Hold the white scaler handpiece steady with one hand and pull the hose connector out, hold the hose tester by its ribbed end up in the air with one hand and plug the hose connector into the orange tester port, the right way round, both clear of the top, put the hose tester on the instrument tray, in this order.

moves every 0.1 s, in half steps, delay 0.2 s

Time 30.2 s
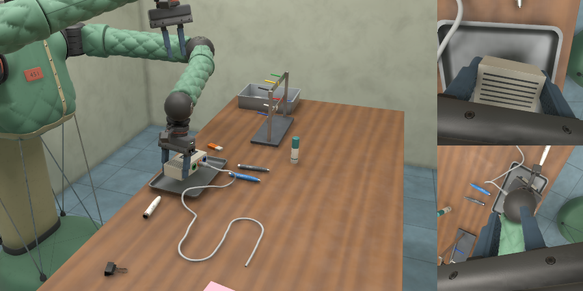C527 R465582539514598486404509472026e356556476 L458676538490598486416500555070e471610672

hold
hold
R498498505
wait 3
R489496485 L499504503
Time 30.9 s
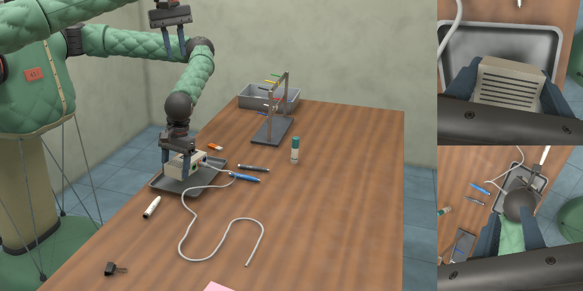C527 R465582539514598486404509472026e357556476 L458676538490598486416500555070e471610672

R476496463 L499512503
R461496439 L496520502
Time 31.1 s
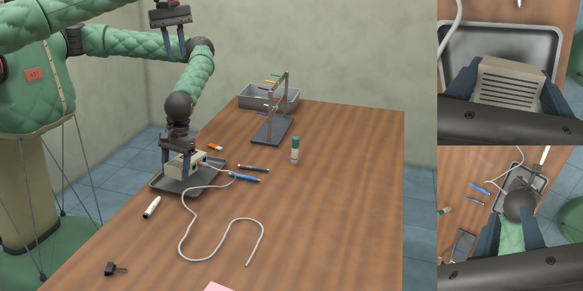C527 R465582538514598486404509472026e357556476 L458676538490598486416500555070e471610672

R453498423 L498524501
R448498416e442520461 L499522503501502497500
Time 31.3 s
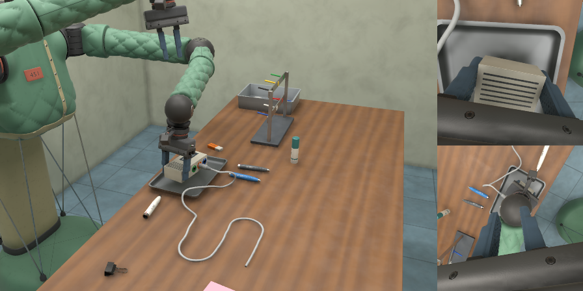C527 R462582533514598486404509472026e353557474 L458678538490598486416500555070e471611672

R450496420 L499516503
R459494435 L499508503
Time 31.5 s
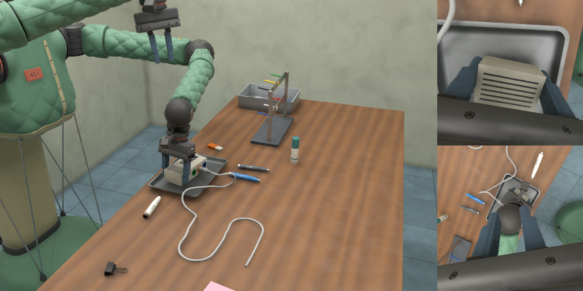C527 R457582524514598486404510472026e346559469 L458682538490599486416500555070e471613672

R471496456 L500504504
R486498480
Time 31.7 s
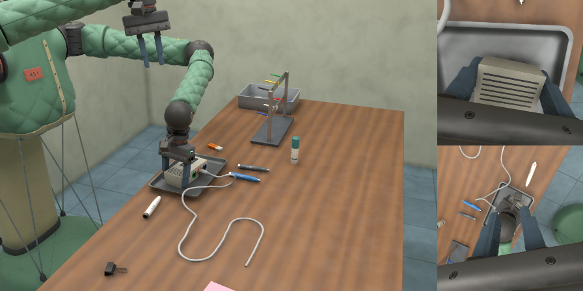C527 R452582515514598487404510472026e339560465 L458683538491599486417500556070e471613672

L500500504500500500512
hold
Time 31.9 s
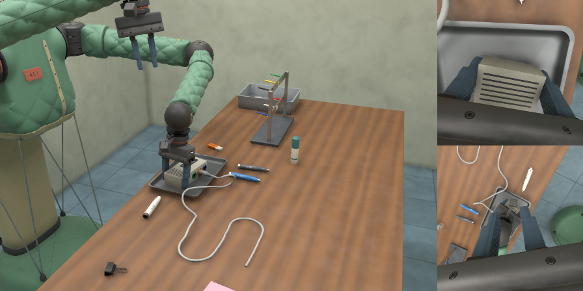C527 R449582511514598487404510472026e334561462 L458684538491599486417500555070e471614672

hold
hold
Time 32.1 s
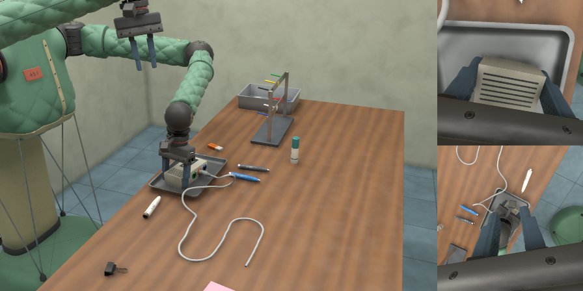C527 R449582510514598486404510472026e334562462 L458684538491599486417500555076e471614672

hold
R497496503 L499490503
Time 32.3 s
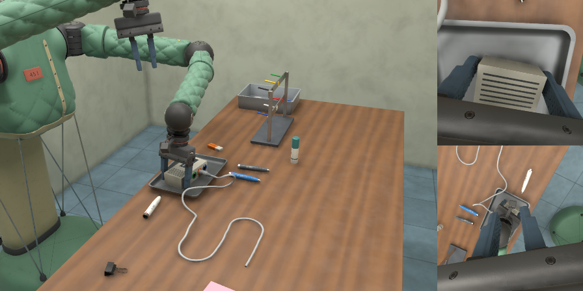C527 R449582510514598486404509472026e334562462 L458684538491599486417500556082e471614672

L500482504
L503470505
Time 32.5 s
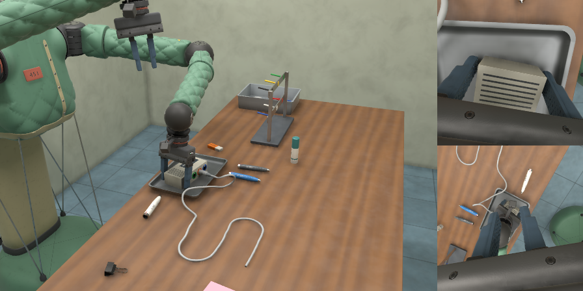C527 R449582510514598486404509472026e334562462 L458684538491599486417500556082e471614672

L503458507e501484497
L502444508e502474499
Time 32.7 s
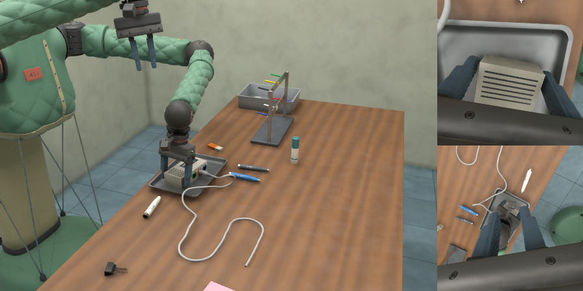C527 R449582510514598486404509472026e334562462 L458682539491599486417500555082e471614672

L502434508
L501426506
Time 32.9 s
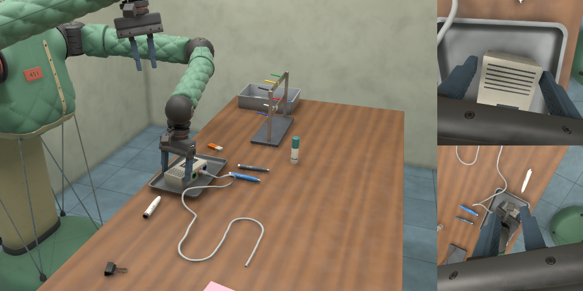C527 R449582510514598486404509472026e334562462 L459677539491599486417500555082e471611673

L501428506
L503442505
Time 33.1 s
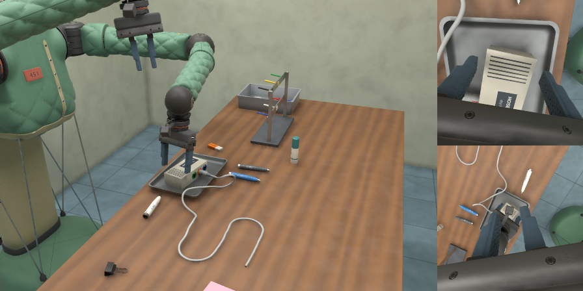C527 R449582510514598486404509472026e334562462 L459670540491599486417500555082e472607674

L500462504
L499480503
